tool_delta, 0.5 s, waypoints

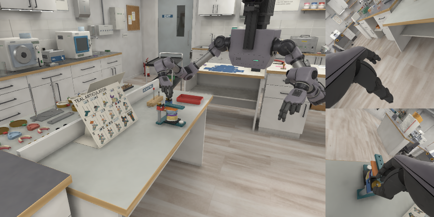R 38 481 1443, 0 100 -2, 42 -2 -91, 23, tips 15 28 124, 22 66 125, 5 66 125, -11 40 66, -27 37 59. L 620 436 999, 0 100 0, 76 0 65, 96, tips 15 10 124, 26 -103 125, 5 -104 125, -11 -40 66, -27 -37 59. Base. Camera 650, 0 37 93, 100 0 0

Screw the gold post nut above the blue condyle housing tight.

R499500505500500519491t500505500i500495500m500496500r500500500l500500500 L500500500500500500500t500500500i500500500m500499500r500500499l500500500 B500500500
